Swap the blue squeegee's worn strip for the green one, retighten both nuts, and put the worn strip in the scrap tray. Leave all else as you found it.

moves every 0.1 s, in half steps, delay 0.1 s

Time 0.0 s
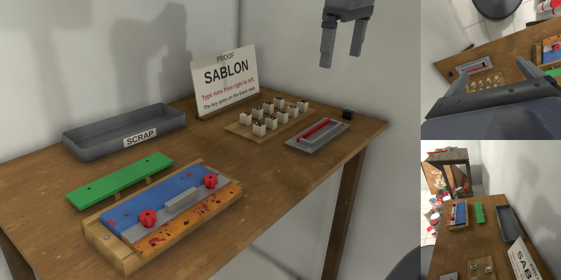C528 R566550427500600500428500431110e588474349

hold
B502495500
B508484500
B516469500
B521460500
B522458500
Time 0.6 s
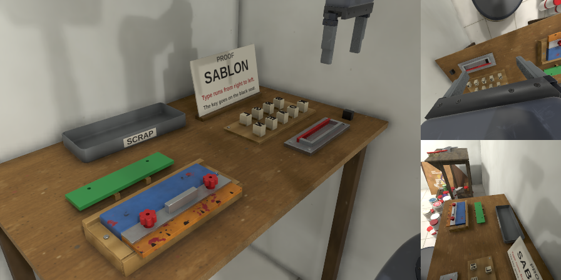C528 R569549436500600500428500431110e591474355

B519465500
B512478500
hold
hold
hold
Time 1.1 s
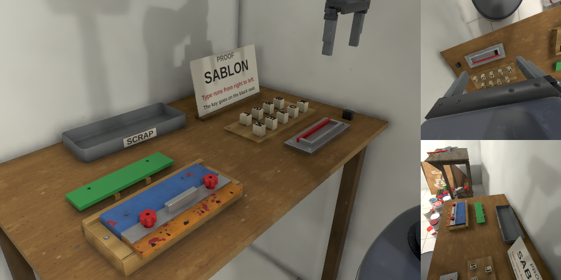C528 R574550451500600500428499431110e596474372

hold
hold
hold
hold
R485504487500500500496
R467512471500500500489
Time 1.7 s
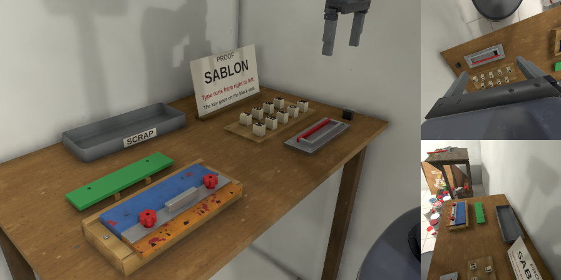C528 R574550450500600500428500431110e596474371

R445518453
R429522443500498500492
R421526437
R420528433500500500492
R420528433
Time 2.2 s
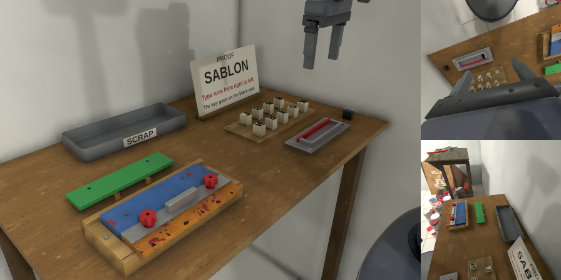C528 R558555438500600500428500430091e594473366

R420526433499498501492
R418528434
R417530433499498501492
R417528433
R420526433501500501492
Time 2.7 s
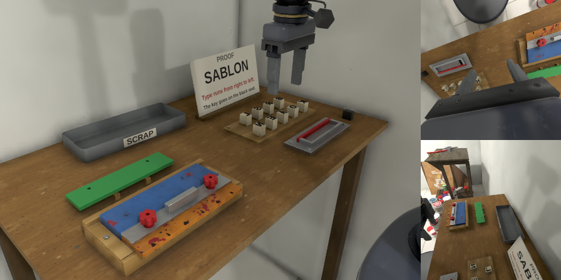C528 R536563420501600500429500430067e590474364

R420528433
R420530433499498501492
R418530434
R418528434499498501493
R422526436
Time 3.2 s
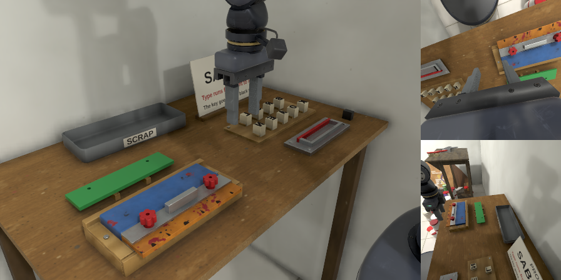C528 R514571402501600500430501429051e580476365

R427526440500500503496
R433526447
R445526456
R456526462
R463526466
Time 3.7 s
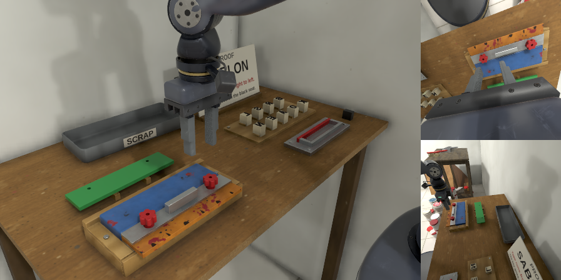C528 R495578386500600500430500429041e566480364

R471522475
R476520481500498500500
R485514487
R490508490
hold
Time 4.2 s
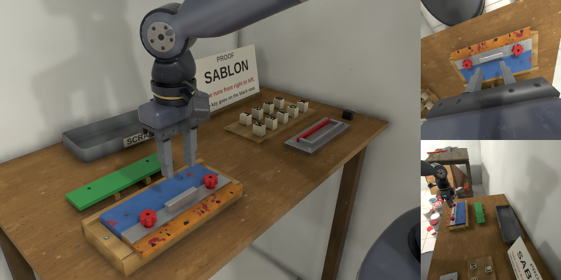C528 R487584380500600500430501428041e558484363

hold
hold
hold
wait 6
R504498502
hold
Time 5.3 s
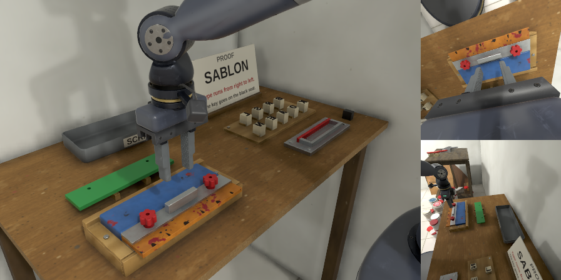C528 R487584379500600500430500428041e557484363

hold
hold
R497500494500520500500
R490504487500544500500
R482508478500570500500
R477510473499592501500
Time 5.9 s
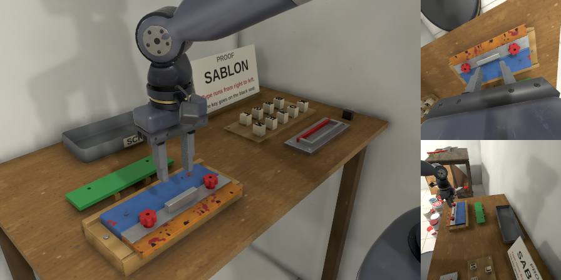C528 R486585378500600500420500440041e557484363

R477512470499604501500
R475512471501606501500
R477510470501602501500
R478512471500598500500
R481514477499580501500
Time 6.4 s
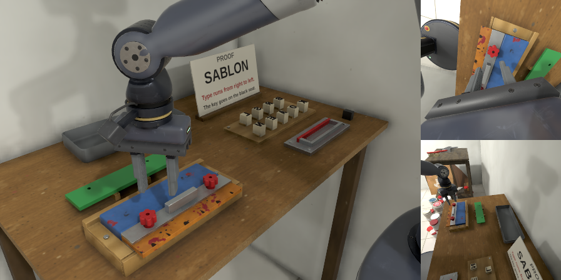C528 R479588370500600500404500528041e551488360

R486522483499562501500
R493532490501538501500
R499542496500518500500
R501536499
R503524500
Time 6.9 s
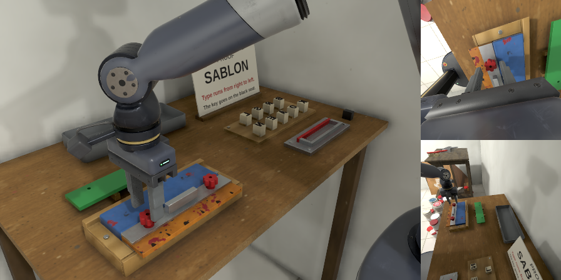C528 R475596366500600500428500570041e545492359

R503510500
R503504500
hold
hold
R501498501500500500478
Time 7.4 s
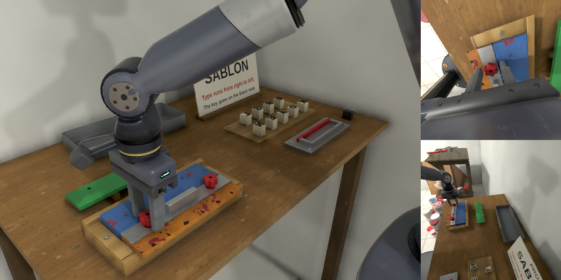C528 R475599366500600500428500570041e544493359

hold
hold
R503498500
hold
hold
R503498500501492501500
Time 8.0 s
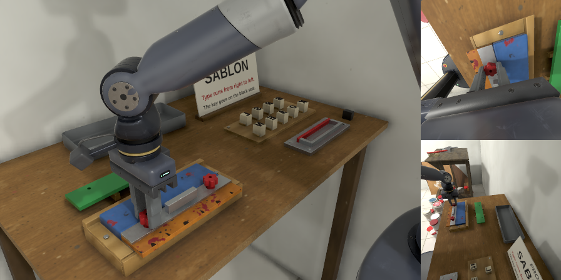C528 R475599366500600500428501570026e543493359

R503498500500452500490
R503498500500406500500
R501498501500384500500
R501498501500382500500
R503498500500382500500
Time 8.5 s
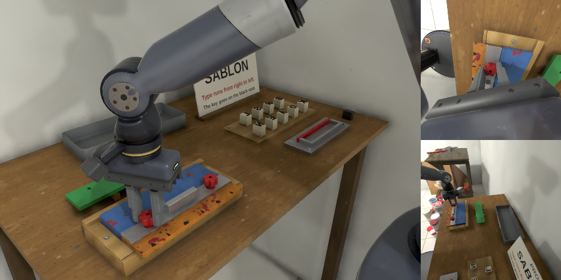C528 R475599366500600500402500520026e544493359

R503498500500382500500
R503498500500382500500
R503498500500380500500
R503498500500382500500
R503498500499380499500
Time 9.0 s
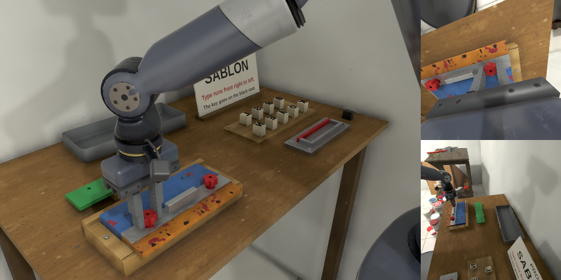C528 R475599366500600500438500422026e544493359

R503498500499380499500
R504498502500380500500
R503498503500382500500
R501498501501382499500
R501498501501380499500
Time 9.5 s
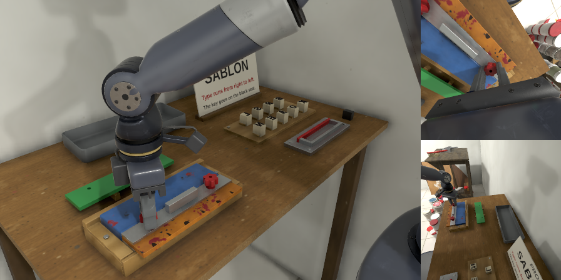C528 R475599366499600500542500409026e544493359

R501498501501380499500
R501498501501382499500
R501498501501380499500
R501498501501380499500
R501498501500382500500
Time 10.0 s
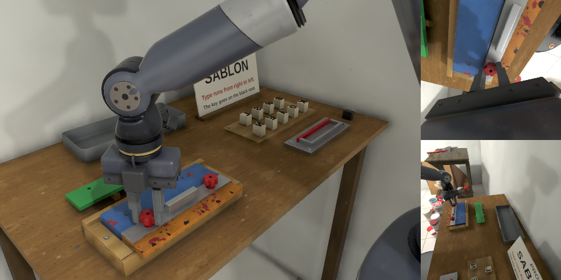C528 R475599366500600500600500498026e544493359

R501498501501382499500
R501498501501386499500
R503498500500398500500
R503498500500420500500
R503498500501450499500
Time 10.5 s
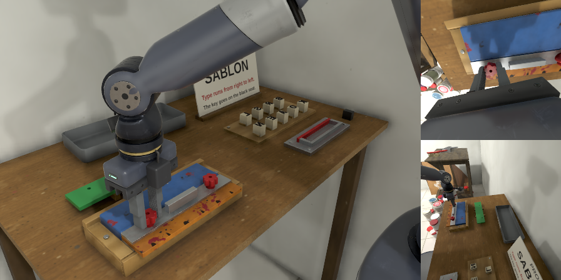C528 R475599366500600500552501585026e544493359

R501498501501476499510
R501498501500490500500
R503498500
hold
hold
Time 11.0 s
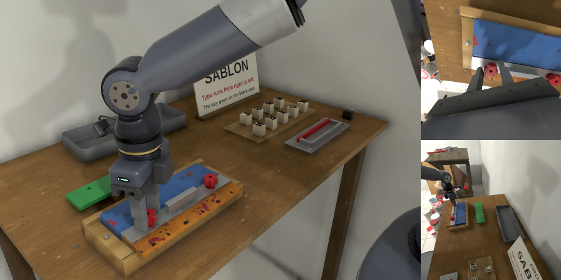C528 R475599366500600500529501596036e544493359

hold
R503500500500550500500
R503500500500600500500
R503498500500618500500
R501498501500618500500
R501498501500618500500
